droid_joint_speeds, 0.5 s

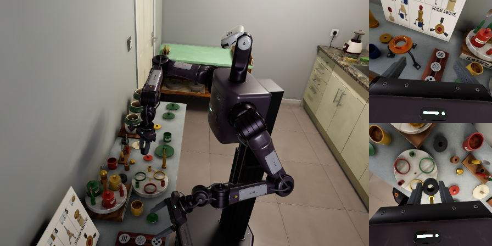R joints 95 33 -105 108 -71 -6 -44, 458 -89 954, 12 7 -99, 47 -88 0, 37. L joints -35 16 20 127 -22 -35 -150, 449 338 921, 82 3 -57, 4 -100 0, 110. Torso joints 781. Base. Camera 542 993 1832, -22 -81 -55, -97 22 7

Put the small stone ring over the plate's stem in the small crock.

[0.10, 0.67, -0.04, 0.11, -0.05, 0.05, -0.17, 0.74, 0.00, 0.00, 0.00, 0.00, -0.01, -0.01, 0.01, 0.00, -0.002, 0.000, 0.000, 0.000]
